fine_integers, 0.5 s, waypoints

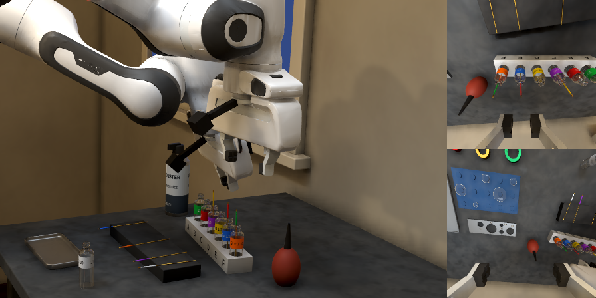R 607 -276 1105, 0 0 -100, 0 100 0, 80. L 712 -80 1009, 24 -5 -97, 24 97 1, 22. Camera -81 -1177 1382, 56 79 -22, 82 -57 4
60670,-27552,110550,12,31414,-4,8000,71242,-8048,100906,3461,28741,-343,2176

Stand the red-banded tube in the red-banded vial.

60664,-27551,110569,12,31416,-1,8000,71254,-8041,96308,3476,28651,-423,2176
